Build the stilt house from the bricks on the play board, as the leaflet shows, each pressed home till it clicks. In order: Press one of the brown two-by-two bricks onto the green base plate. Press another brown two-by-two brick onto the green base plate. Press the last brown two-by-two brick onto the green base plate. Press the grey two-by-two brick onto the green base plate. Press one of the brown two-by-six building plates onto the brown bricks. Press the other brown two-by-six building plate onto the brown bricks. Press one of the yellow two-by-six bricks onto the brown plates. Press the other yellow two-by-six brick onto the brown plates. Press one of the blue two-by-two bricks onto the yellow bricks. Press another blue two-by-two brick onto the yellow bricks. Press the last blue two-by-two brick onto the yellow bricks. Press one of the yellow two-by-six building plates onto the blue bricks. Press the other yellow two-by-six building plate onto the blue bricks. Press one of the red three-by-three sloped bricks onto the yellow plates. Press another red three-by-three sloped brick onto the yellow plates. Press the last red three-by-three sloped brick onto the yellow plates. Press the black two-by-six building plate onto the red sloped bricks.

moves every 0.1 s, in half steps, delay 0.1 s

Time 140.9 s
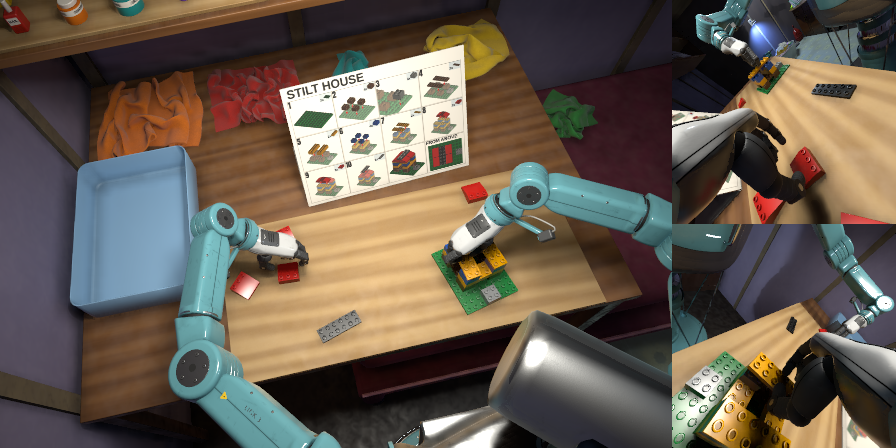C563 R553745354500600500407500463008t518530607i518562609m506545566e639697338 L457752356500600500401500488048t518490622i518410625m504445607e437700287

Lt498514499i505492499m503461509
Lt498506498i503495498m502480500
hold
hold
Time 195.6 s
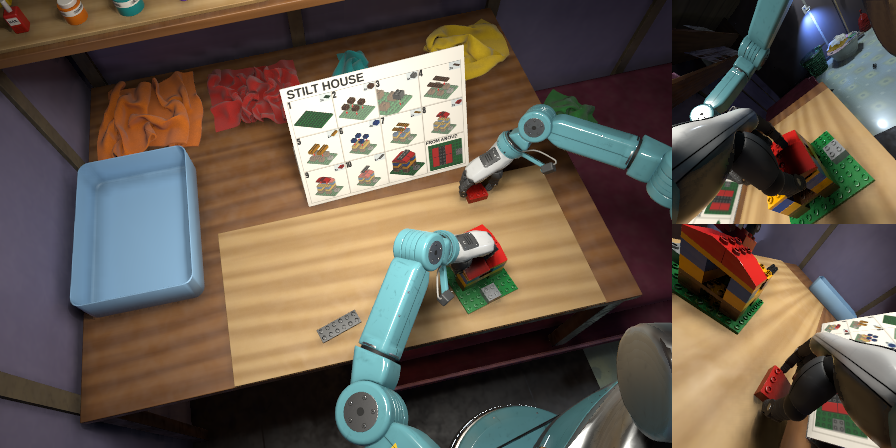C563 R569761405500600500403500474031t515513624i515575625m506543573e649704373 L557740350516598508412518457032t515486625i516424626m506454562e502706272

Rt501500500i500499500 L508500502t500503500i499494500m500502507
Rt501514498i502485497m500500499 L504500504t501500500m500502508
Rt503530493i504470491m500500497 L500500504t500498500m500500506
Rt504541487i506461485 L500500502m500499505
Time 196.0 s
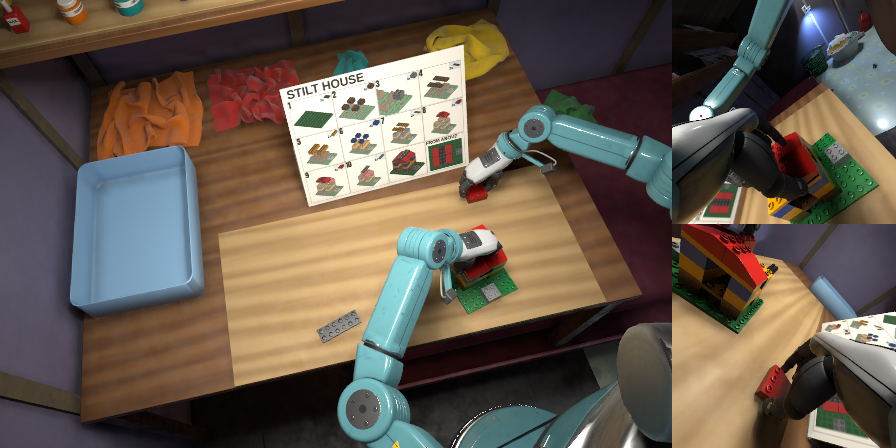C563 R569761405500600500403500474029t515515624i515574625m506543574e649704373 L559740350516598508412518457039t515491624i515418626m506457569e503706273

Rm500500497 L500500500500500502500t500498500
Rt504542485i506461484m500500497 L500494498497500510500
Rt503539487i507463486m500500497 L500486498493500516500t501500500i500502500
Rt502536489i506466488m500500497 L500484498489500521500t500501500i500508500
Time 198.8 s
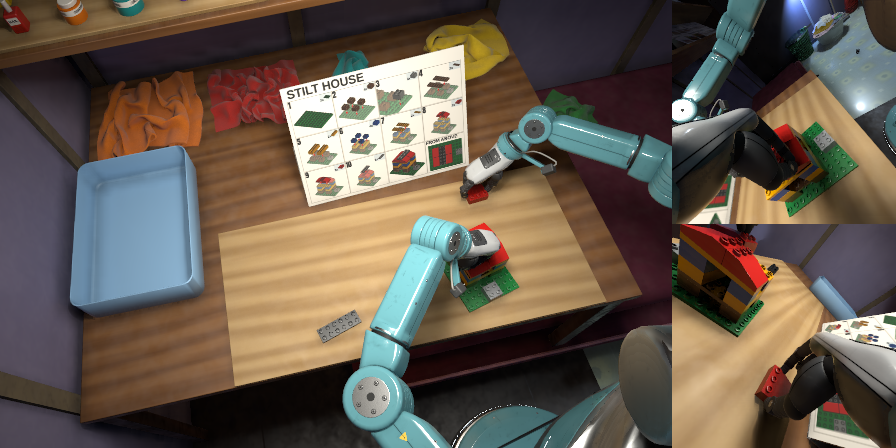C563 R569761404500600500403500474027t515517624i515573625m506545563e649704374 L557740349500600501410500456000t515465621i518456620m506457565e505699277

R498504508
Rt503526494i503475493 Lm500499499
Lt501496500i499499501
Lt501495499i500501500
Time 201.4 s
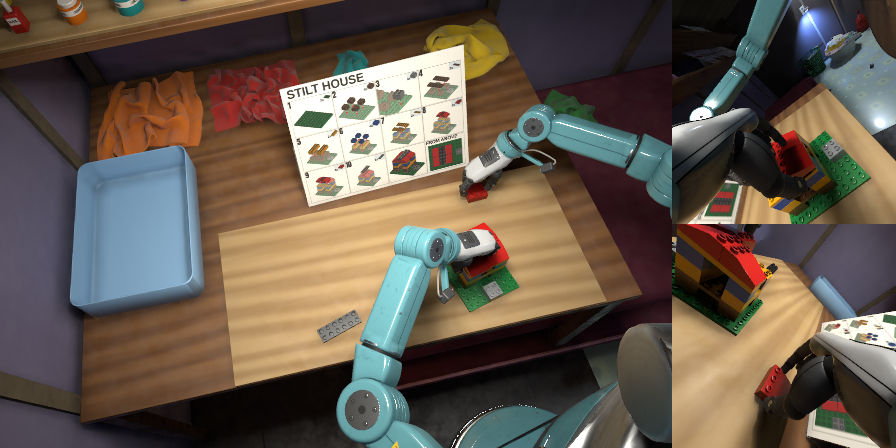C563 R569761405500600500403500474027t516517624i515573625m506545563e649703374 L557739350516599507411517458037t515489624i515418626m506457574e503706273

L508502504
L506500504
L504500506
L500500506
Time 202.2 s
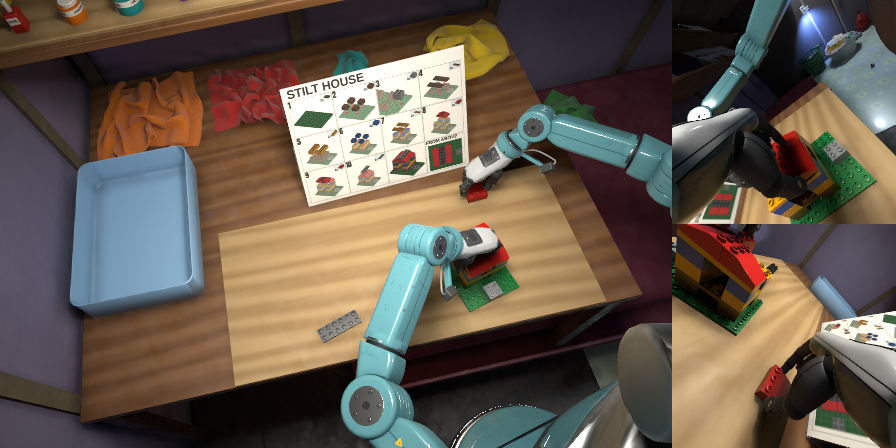C563 R569761405500600500403500474028t516517624i515573625m506545563e649703374 L559740351515599507411517458037t515489624i515418626m506457574e504706275

hold
hold
L504500502
L506498504e500494504
Rt500526494 Le500492504
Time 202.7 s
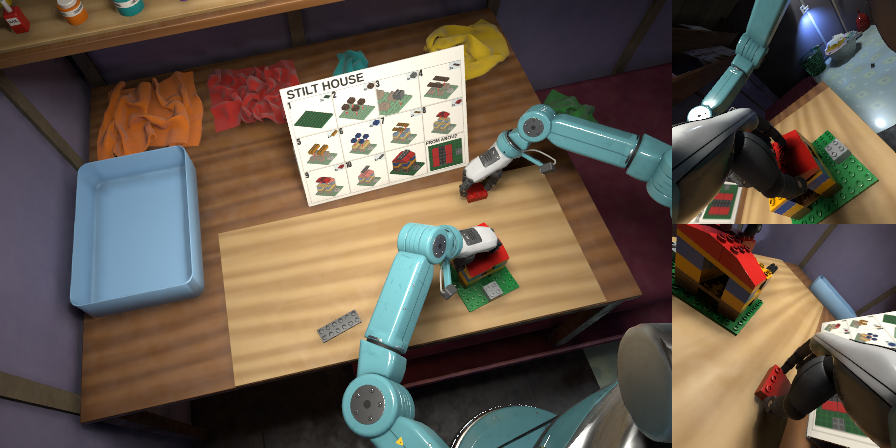C563 R569761405500600500403500474028t516517624i515573625m506545563e649703374 L559740352516599507411517458037t515489624i515418626m506457574e505706275

L502500504
L502502504
L500502506
hold
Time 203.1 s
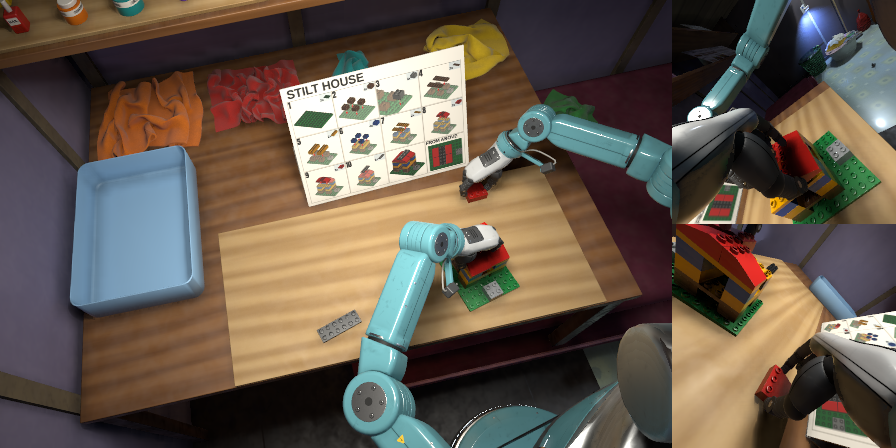C563 R569761405500600500403500474027t515517624i515573625m506545563e649704374 L560740353515599507411517458037t515490624i515418626m506457574e505705276

L498500504t500499501
hold
Lt500498501
L500502502t500498500
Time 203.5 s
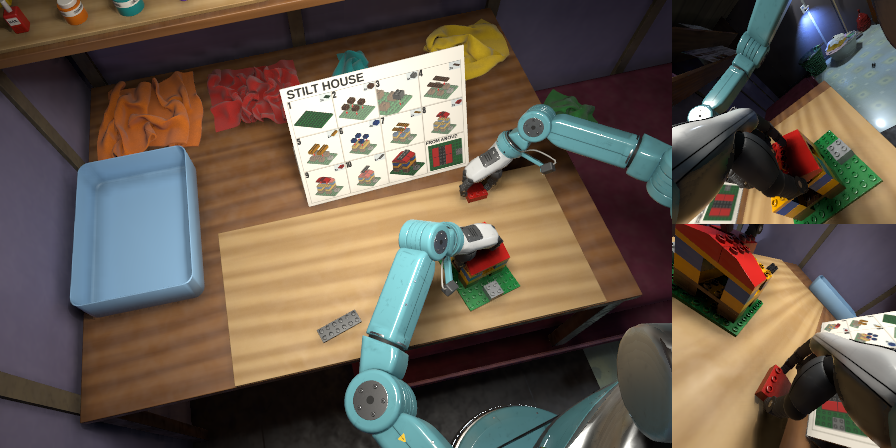C563 R569761405500600500403500474027t515517624i515573625m506545563e649704374 L559740353516599507411517458037t515490625i515418626m506457574e506704276

hold
Lt499498499
hold
L500500500
L498498498
L496494498498500504500
L496488500495500512500
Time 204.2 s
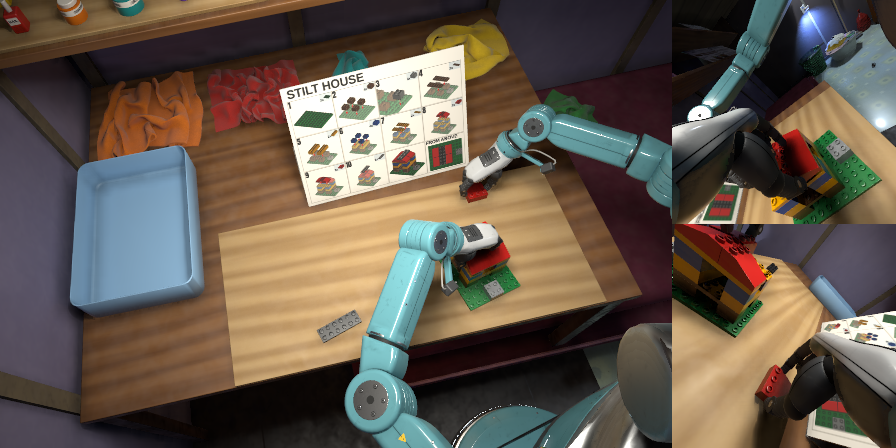C563 R569761405500600500403500474027t515517624i515573625m506545563e649704374 L559740353515599507411517458036t515488624i515418626m506457574e506705276

L500486500491500519500t500495500i500505500
L502488500489500521500t501489500i500511500
L502492498491500517500t501488500i500512500
L500498496t500490500i500513499
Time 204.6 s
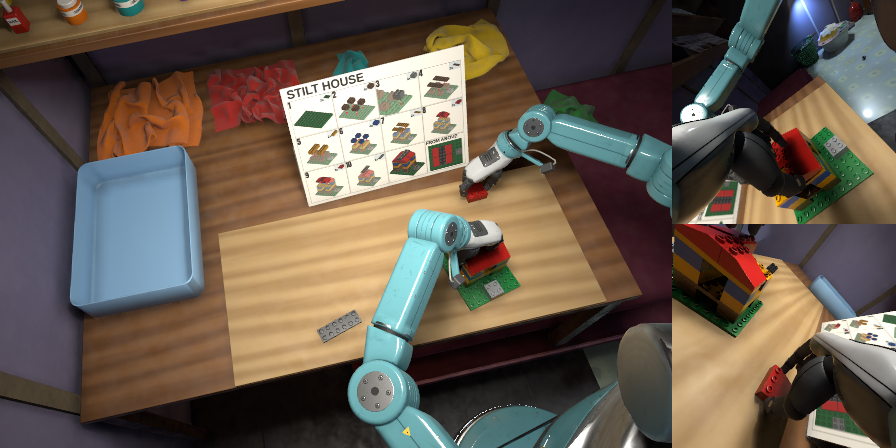C563 R569761405500600500403500474027t515517624i515573625m506545563e649704374 L559737353504600502410505457029t515484624i515422626m506457574e507699279

L500502494t500491500i501514500
L498504494t499491500i500509500
L500504494t500491500
L500504496t500497499i500505498
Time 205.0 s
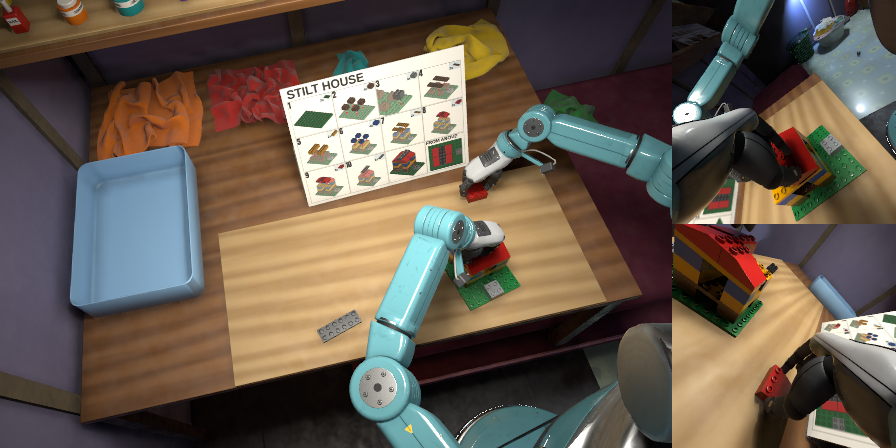C563 R569761405500600500403500474027t514517624i515573625m506545563e649704374 L558737352501600500410500457010t515472624i516438626m506457574e507697280

L500506498t502487496i503517495m500500497
L498508500t500498500i500501500m500499500
L500514500t501493498i501506498m500500499
L500520500t499505502i498492502m500500502
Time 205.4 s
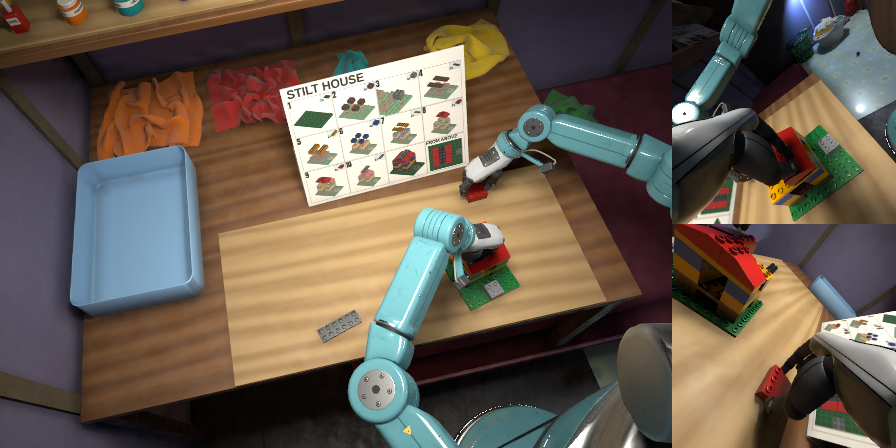C563 R569761405500600500403500474027t514517624i515573625m506545563e649704374 L558738351501600500410501457000t516462622i517449623m507457573e507698279

L500524500t499503501m500500501
L498528502t498505502i499494502
L498530502t500503501i500499500
L496532502t500498500i501504499m500500497
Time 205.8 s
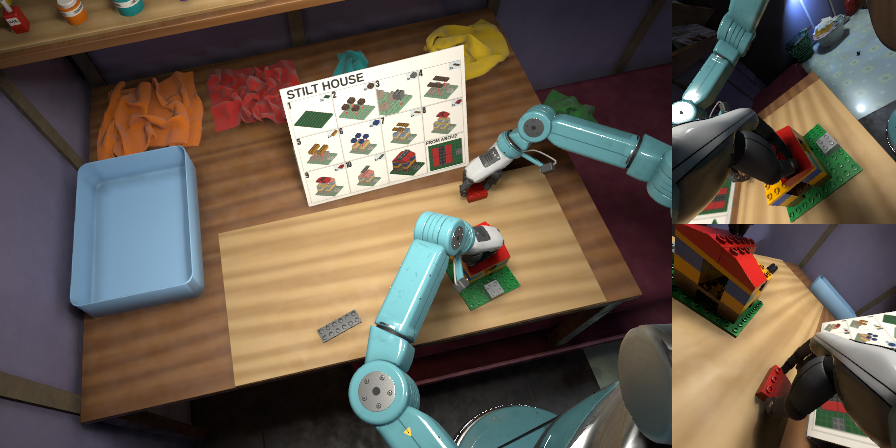C563 R569761405500600500403500474027t514517624i515573625m506545563e648704374 L559740351501600500410501457000t516462623i516444624m507456574e507700279

L496534502t500494499i501507498
Rt503525494i503476493 Lt500493498i501508497m500500497
Lm500500497
Lt499497500i501503499m500500497
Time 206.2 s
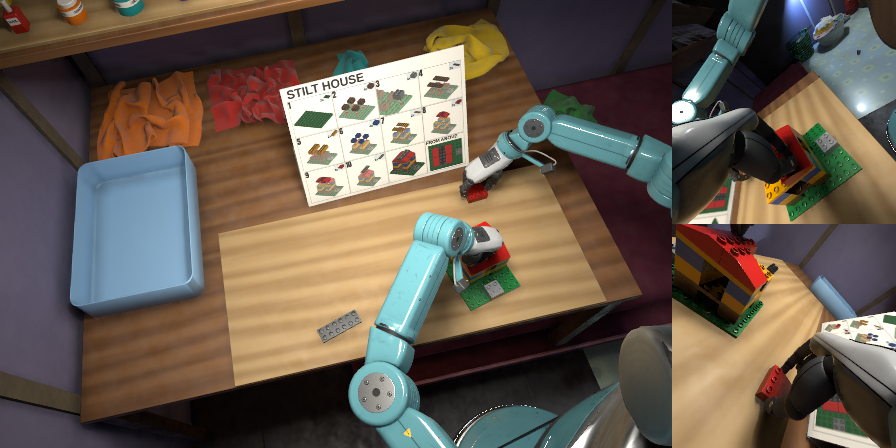C563 R569761405500600500403500474028t514517624i515573625m506545563e648704374 L558740351501600501410501457000t517459622i517448623m507456572e507700279

Lt498499500i500502500m500500497
Rt503526494i504475493 Lt498498500i500503500m500500497
Li500502500m500500497
R500496502t504537489i505465487 L498522502t498499500i500500501m500500497
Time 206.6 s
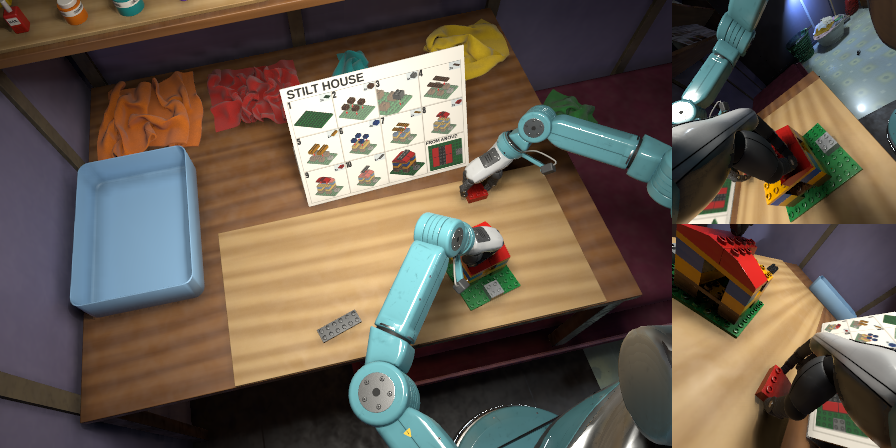C563 R569761405500600500403500474028t514517624i515573625m506545563e648704374 L559741351501600501410501457000t518459622i517449623m507456568e507700279

R498486502t504541486i504461484 L498506500t498501501i500498501m500500497
R494466492500498500500t505543485i505460483 L498492500t498502501i499496501e496488500
R486444471500496500500 L498482500t498502501i499496501m500500501
R479430445500494500500i505459482 L486472493500492500500t499502501i499497501m500500503
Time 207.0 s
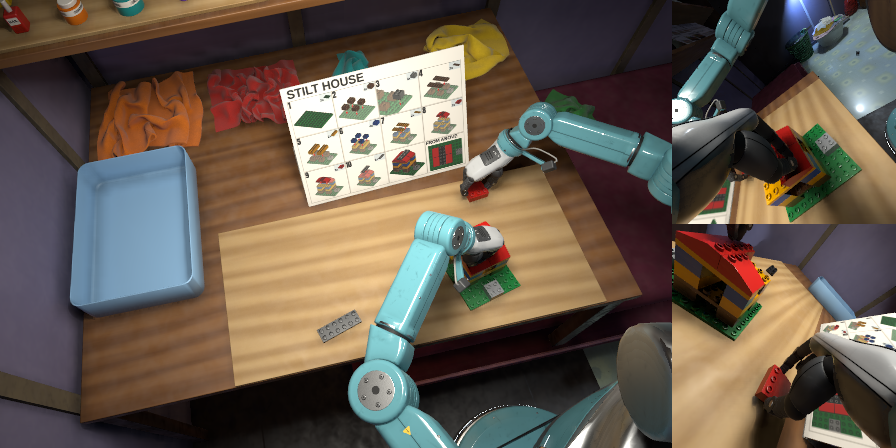C563 R568758404500600500404500474027t514517624i517573625m506545563e649702374 L559740351500600500410500457000t516461623i517447624m507456565e507699279

R472422428500492500500 L459472482500474500500t499505501i499495501m500501506
R467422418498490500500 L426484474500456500500m500500504
R465424414498490500500 L404504466500442500500t500503501
R463440408500488500500e484476505 L394522460500436500500m500500502
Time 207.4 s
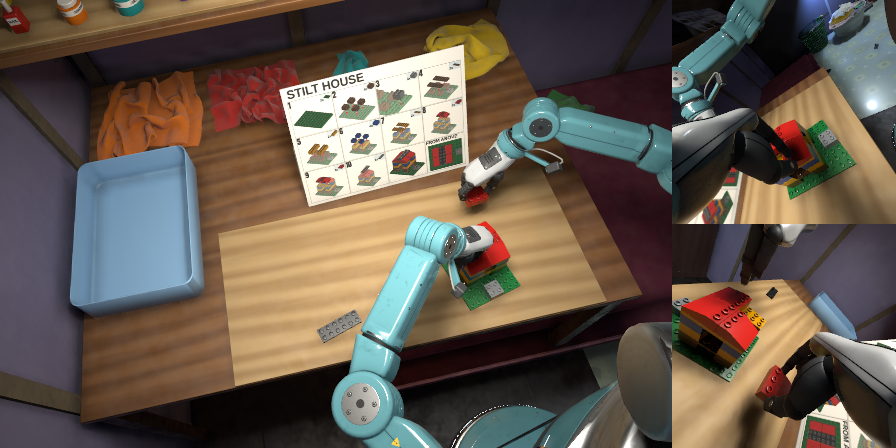C563 R563742390500600500405500468027t514517624i514572625m506545563e651697375 L550735348500600500419500442000t515464624i516442625m507457570e499696272

R460464400500488500500e476482505 L389532458500434500500
R462490404498488500500 L389534458500432500500m499500502
R467508420498490500500 L389534458498432500500m499500502e461504414
R479518445498494500500 L391532458498432500500m500500502e469502422
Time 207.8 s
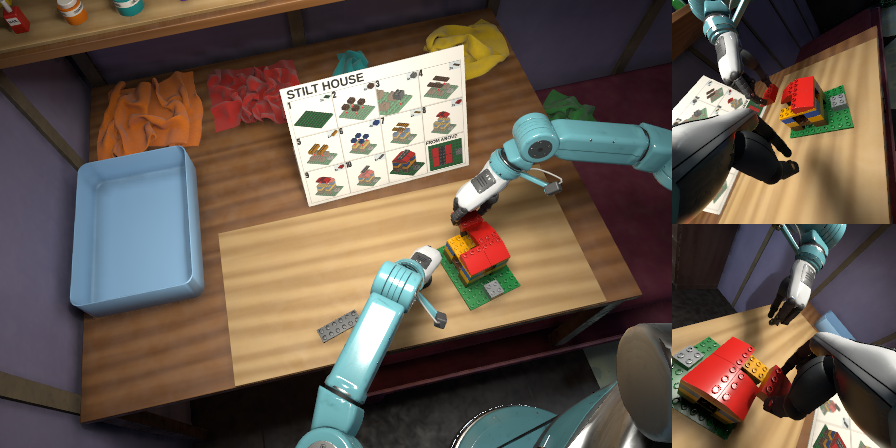C563 R555733370500600501408500461027t515517624i514572625m506545563e647694376 L527741339500600500456500410002t515466624i516441625m507457572e485698253

R490522473 L391534458500434500500m500500502e478506427
R498520494 L392536460500434500500
R500512500 L390532460500432500500
R500508500 L398532462500436500500
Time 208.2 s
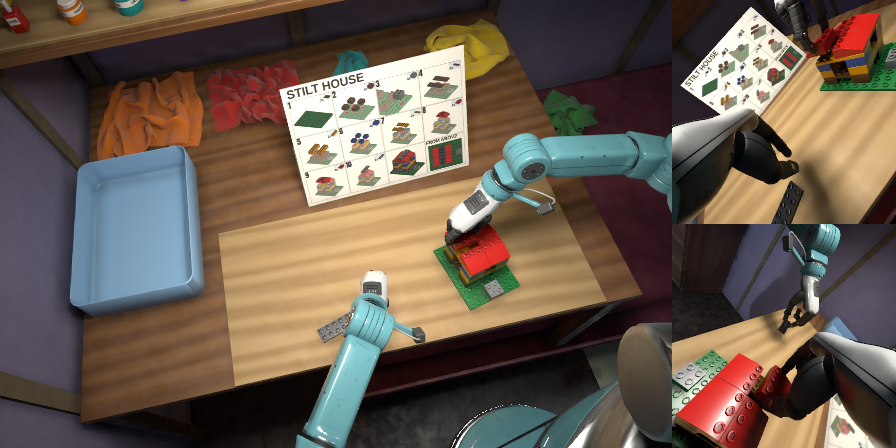C563 R552737363500600500409500458027t515517624i514572625m506545563e644695376 L503748330500600500504500400002t515466624i516441625m506457574e480699237

L410530467500444500500
L432526474498458500500
L461518486500476502500
L484512495500490502500
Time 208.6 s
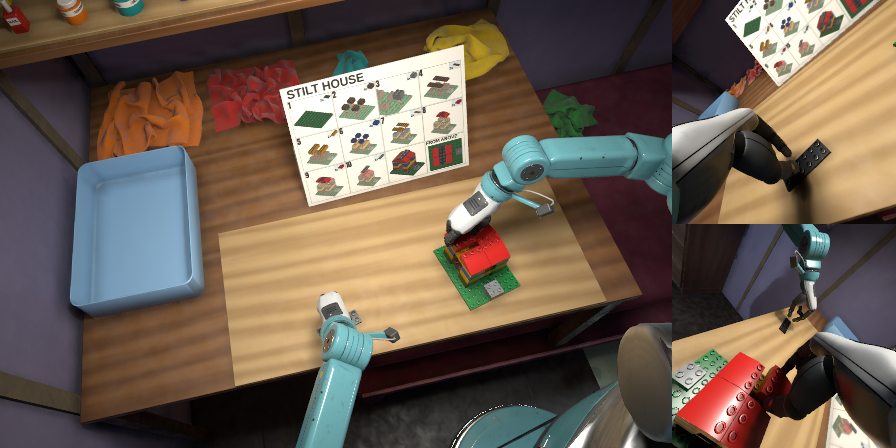C563 R552738363500600500409500458027t515517624i514572625m506545563e644696376 L485754323501600500543500410002t515466624i516441625m506457574e479702229

L496508498
L500506500
L500504500
hold
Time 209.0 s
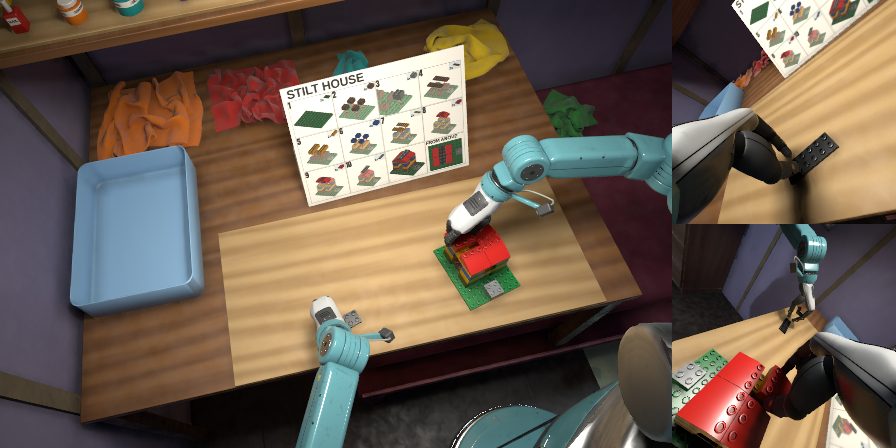C563 R552738363500600500409500458027t515517624i514572625m506545563e644696376 L482756322500600500547500412002t515466624i516441625m506457574e480703228

hold
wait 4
R500500498
hold
R500498498
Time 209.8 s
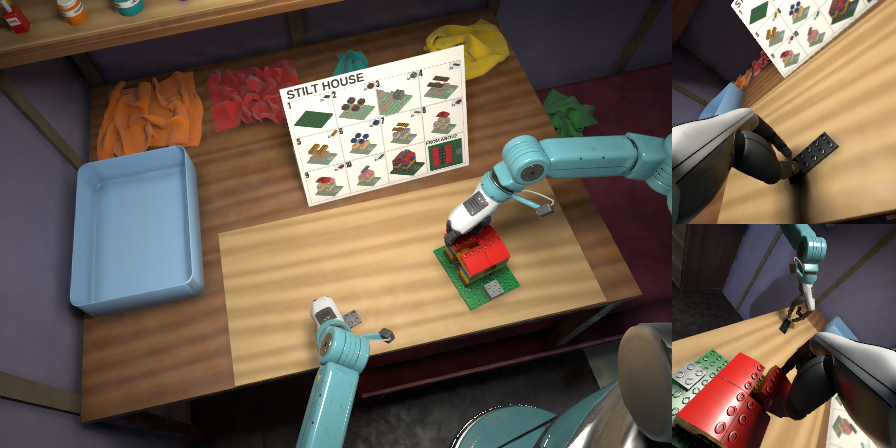C563 R552738362500600500409500458027t515517624i514572625m506545563e644696376 L482756322500600500547500412002t515466624i516441625m506457574e480703228

hold
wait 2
Lt499505501i499493502
Lt499519503i498478503
Lt500535501i499463500
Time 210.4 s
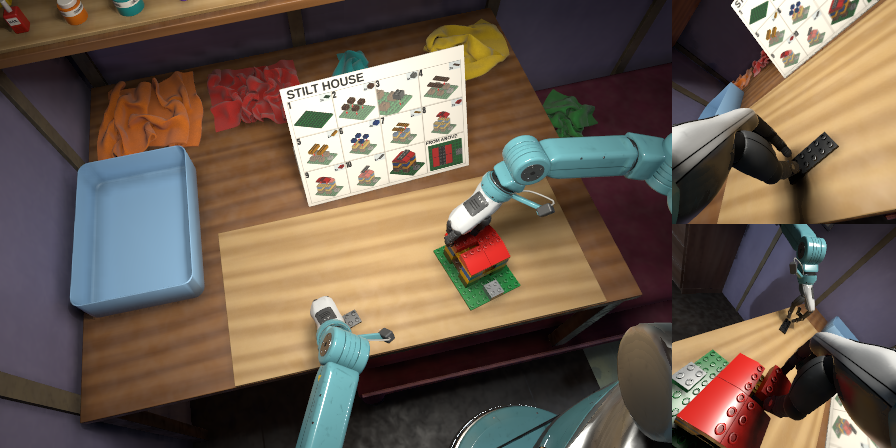C563 R552737362500600500409500458027t515517624i514572625m506545563e644695376 L482756322500600500547500412003t515466625i515440626m506457574e480703228

Lt501540498i500462497
Lt501531496i501473496
hold
hold
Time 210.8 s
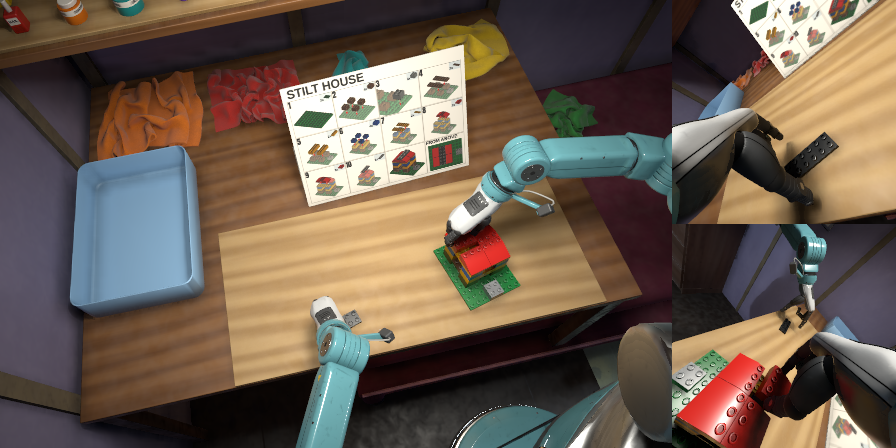C563 R552737362500600500409500458027t515517624i514572625m506545563e644695376 L482756322500600500547500412063t515506625i515398625m506456574e480703228

hold
hold
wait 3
R502504498504498492500t503536489i506465487
R502508496507496482500t502530492i505471491
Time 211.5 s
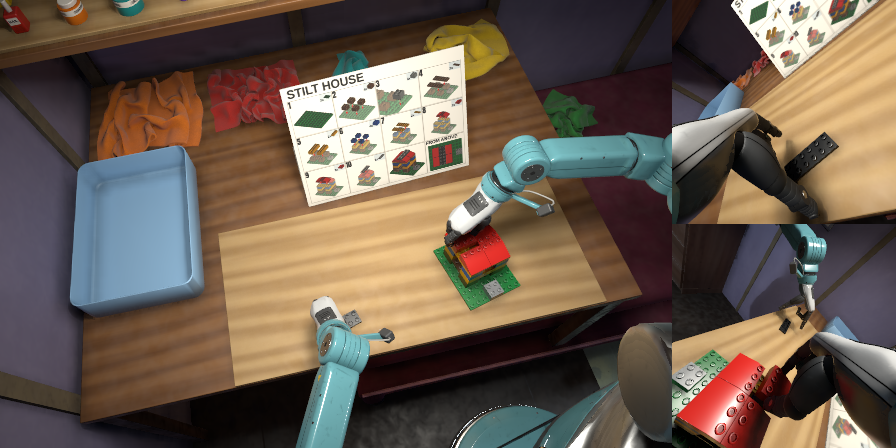C563 R552737362500600500409500458027t515517624i514572625m506545563e644695376 L482756322500600500547500412071t515512623i515396624m506456574e480703228

R498510494511498477500t501526494i504475493
R496508494511500479500t501523495i503477494
R500506496505500488500t501522496i502478495
R502506500t501517497i502484496
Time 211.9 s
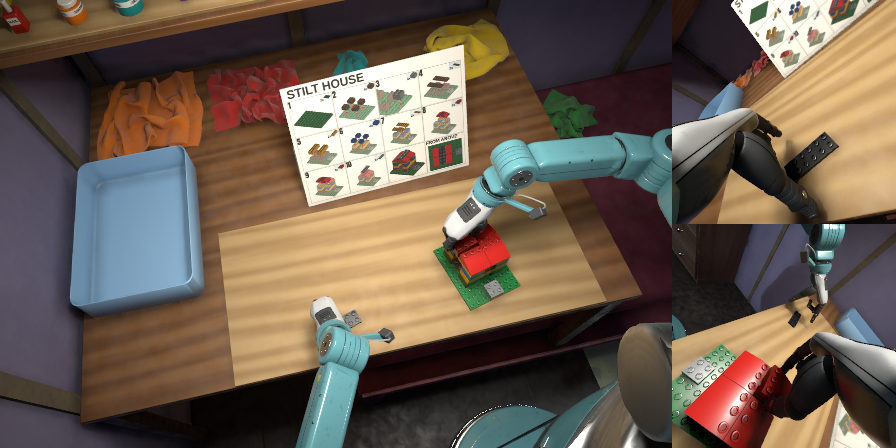C563 R552739361514599506411515457027t514517624i515573625m506545563e637693376 L482756322500600500547500412071t515512623i515396624m506456574e480703228

Rt500506499i501494499
Rt501500500i500501500
Rt500499500i500501500
Rt500499500i500502500
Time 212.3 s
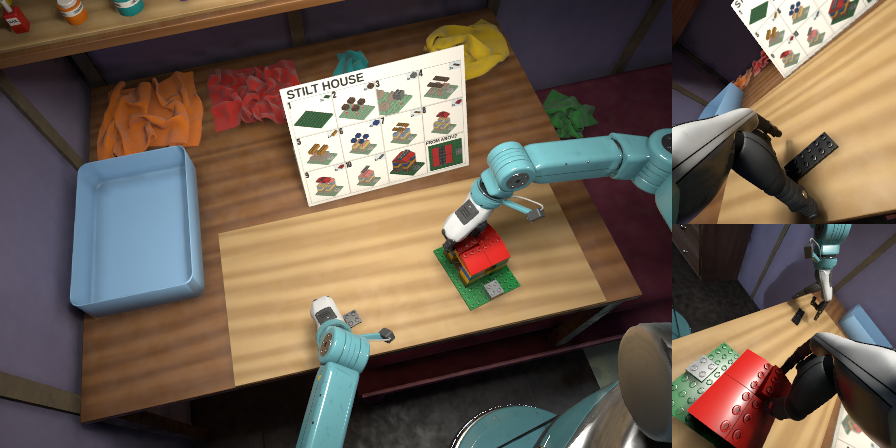C563 R553740361516599507411517457029t513515624i515574625m506545563e636693376 L482756322500600500547500412071t515512623i515396624m506456574e480703228

Rt500498500i500502500
Rt500495500i500505500m500499502
Rt501494500i500507500m500499506
Rt501497500i500505500
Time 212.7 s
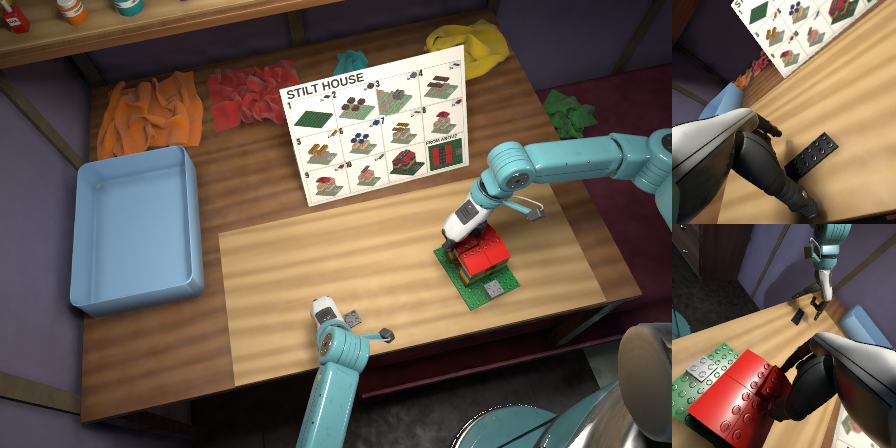C563 R553740361516599507411517457033t514513624i515577625m506545563e636693376 L482756322500600500547500412071t515512623i515396624m506456574e480703228

Rt501500500m500500506
Rm500500506
hold
R504500502m500500504
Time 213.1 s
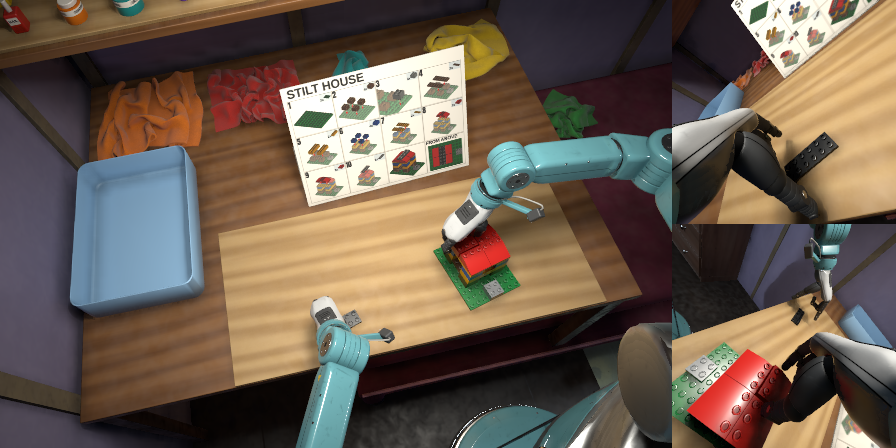C563 R553740361515599507411517457038t515510624i515582625m506544570e636693376 L482756322500600500547500412071t515512623i515396624m506456574e480703228

R508498504
R510498503
R510498505t500501500
R510500505
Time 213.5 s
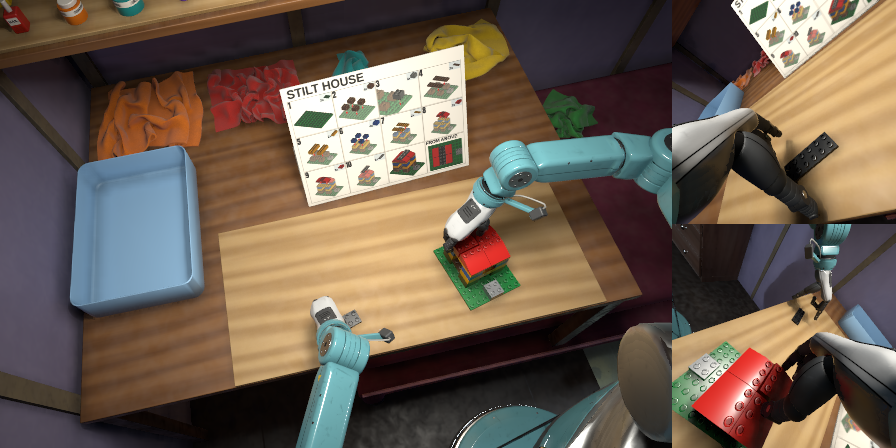C563 R554740362515599507411517457037t515511624i515582625m506544574e638693376 L482756322500600500547500412071t515512623i515396624m506456574e480703228

R508500502
hold
R502500498
R504500498
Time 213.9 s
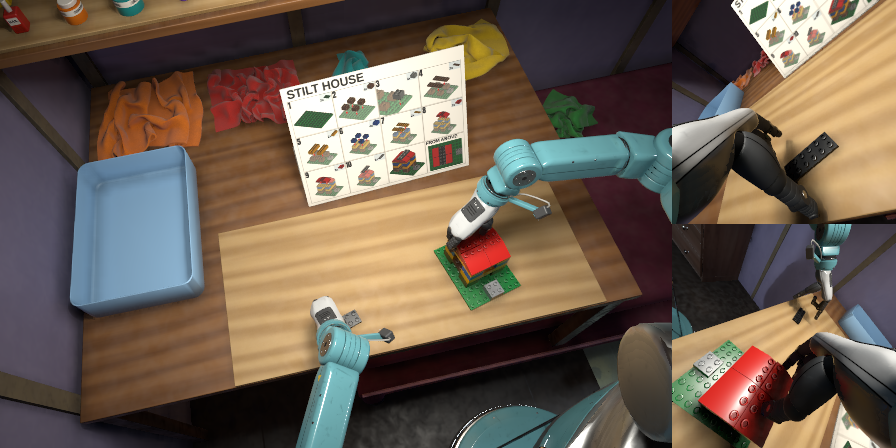C563 R556740362515599507411517457037t515511624i515583625m506544574e639693376 L482756322500600500547500412071t515512623i515396624m506456574e480703228

R504500498
R502500498
R498494502496500508500
R494488504493500516500t500503500
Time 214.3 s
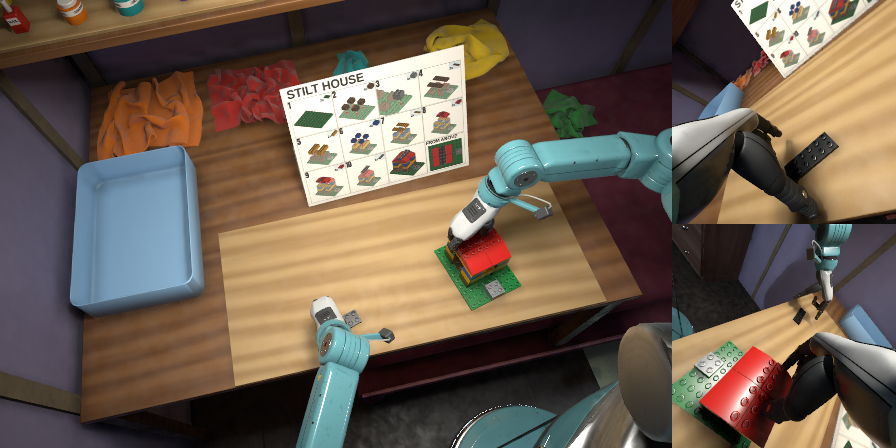C563 R556740362515599507411517457037t515511624i515583625m506544574e640693376 L482756322500600500547500412071t515512623i515396624m506456574e480703228

R494486504491500521500t500508500i500501500
R496488502491502521500t500512500
R496494502495502514500t500511500
R496500502t500510500
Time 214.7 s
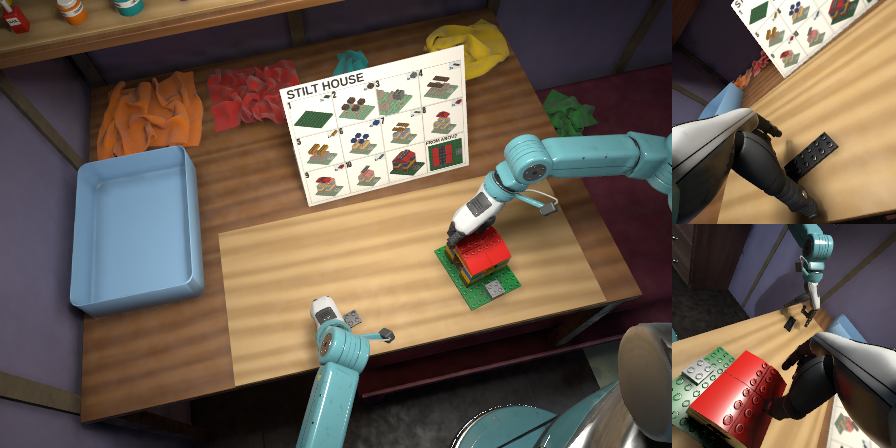C563 R555737362502600501410502457031t515518624i515583625m506544574e645695376 L482756322500600500547500412071t515512623i515396624m506456574e480703228

R494502500t500509500
R494504500t500510500
R496504500t500501499i500495500
R498506500t502512496i502481498m500500498
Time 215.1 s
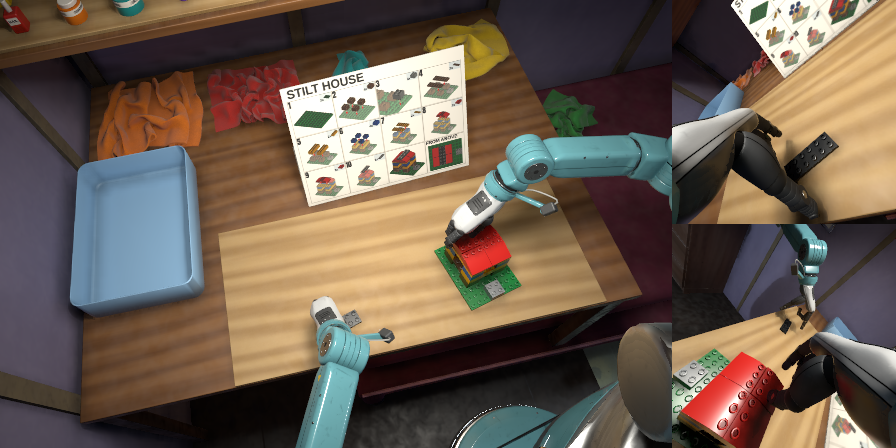C563 R553737363500600500409500457020t515529625i515583625m506544574e645696375 L482756322500600500547500412071t515512623i515396624m506456574e480703228

R498506500t500502500i500496500m500499500
R500508500t500500501i500495500
R500516500t499496502i499496501m500500501
R500524500t500500501i500488500
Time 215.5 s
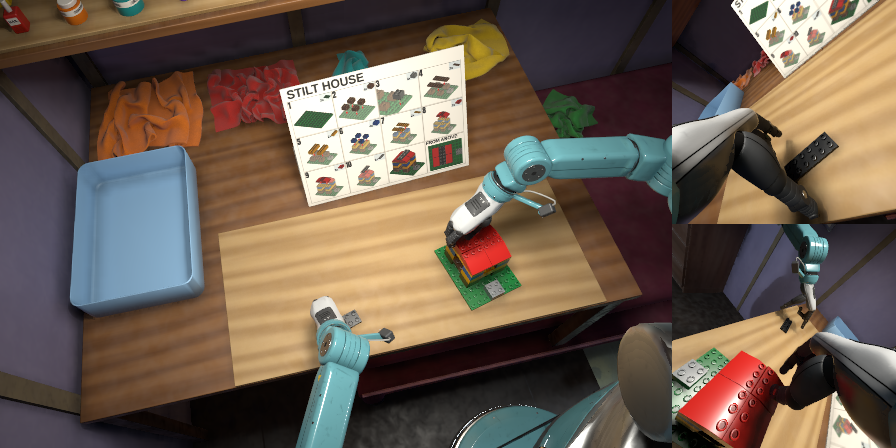C563 R553738363500600500409500458010t516534624i515574625m506543574e645696375 L482756322500600500547500412071t515512623i515396624m506456574e480703228

R502530500i500488500
R502534500t501509497i501490497m500500499
R502534500t504524491i504478491m500500497 L500502502
R502536498t505532486i505472487
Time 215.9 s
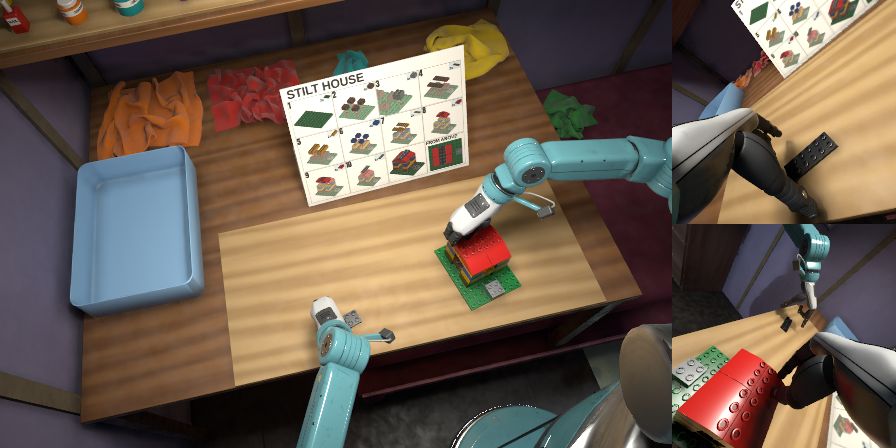C563 R553740363499600501409499458004t513535624i515563625m506544574e645697375 L482756322500600500547500412071t515512623i515396624m506456574e480703228

R506532498t507530486i505470486m500500497
R508526500m500500497
Rt507519490i503479490m500500497
Rt507517491i503482491m500500497
